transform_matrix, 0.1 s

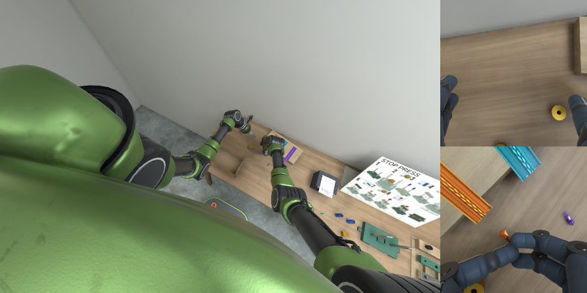R 604 -41 40, -3 -12 -99, -79 -61 10, 0, tips 0 -3 128, 12 6 132, -12 4 130. L 651 138 128, 50 0 -87, -23 -96 -13, 126, tips 0 75 145, 12 -74 147, -12 -74 146. Base. Camera 89 30 981, 38 21 -90, 48 -88 0
right matrix: 0.616 -0.787 -0.029 0.604 -0.784 -0.609 -0.119 -0.041 0.076 0.096 -0.992 0.040; gripper: 0.000; thumb: 0.000 -0.003 0.128; index: 0.012 0.006 0.132; middle: -0.012 0.004 0.130
left matrix: 0.834 -0.229 0.502 0.651 -0.263 -0.965 -0.003 0.138 0.485 -0.130 -0.865 0.128; gripper: 0.126; thumb: 0.000 0.075 0.145; index: 0.012 -0.074 0.147; middle: -0.012 -0.074 0.146
base: 0.000 0.000 0.000

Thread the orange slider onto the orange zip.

right matrix: 0.616 -0.788 -0.029 0.612 -0.784 -0.609 -0.119 -0.042 0.076 0.096 -0.992 0.035; thumb: 0.000 -0.001 0.127; index: 0.012 0.002 0.129; middle: -0.012 0.001 0.129
